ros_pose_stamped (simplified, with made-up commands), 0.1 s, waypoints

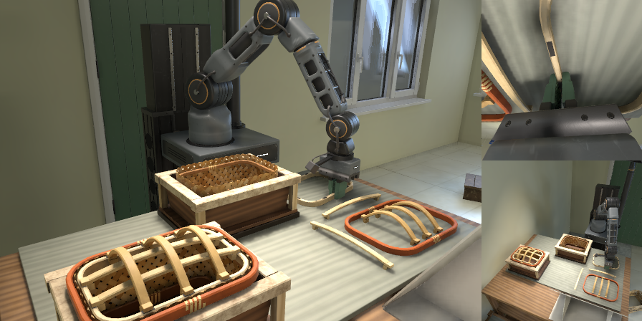R 462 169 25, 0 0 -100, -99 -17 0, 7. Base. Camera 1131 -598 455, -79 53 -32, 56 83 0
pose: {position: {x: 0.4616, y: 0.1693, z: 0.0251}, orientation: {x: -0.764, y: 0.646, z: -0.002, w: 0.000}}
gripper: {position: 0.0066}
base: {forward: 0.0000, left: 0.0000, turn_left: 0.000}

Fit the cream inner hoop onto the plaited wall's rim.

pose: {position: {x: 0.4616, y: 0.1693, z: 0.0651}, orientation: {x: -0.766, y: 0.642, z: 0.002, w: -0.003}}
gripper: {position: 0.0003}
